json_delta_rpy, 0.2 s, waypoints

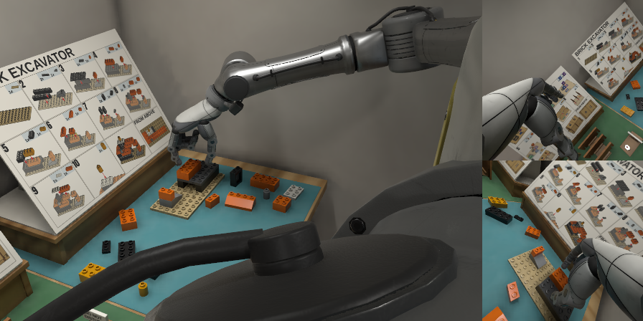R 730 -324 79, 0 -1 -100, 78 62 0, 33, tips 13 16 134, 16 84 135, 7 47 80, -11 44 71. L 607 184 370, 0 0 -100, -100 0 0, 104, tips 9 10 133, 25 -112 135, 6 -113 135, -11 -113 131. Base. Camera 87 282 581, 55 -67 -50, -77 -63 0

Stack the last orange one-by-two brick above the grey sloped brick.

{"right": {"position": {"x": -14.7, "y": 4.7, "z": -0.3}, "rotation": {"roll": 0.5, "pitch": 0.3, "yaw": 9.5}, "thumb": {"thumb_x": 0.3, "thumb_y": 0.6, "thumb_z": -0.2}, "index": {"index_x": 0.0, "index_y": 0.1, "index_z": 0.0}, "middle": {"middle_x": 0.0, "middle_y": 0.0, "middle_z": 0.2}, "ring": {"ring_x": 0.0, "ring_y": -0.2, "ring_z": 0.2}}, "left": {"position": {"x": 0.4, "y": 0.1, "z": -0.1}, "rotation": {"roll": -0.1, "pitch": 0.0, "yaw": 0.0}}, "base": {"forward": 0.1, "left": 0.0, "turn_left": 0.0}}
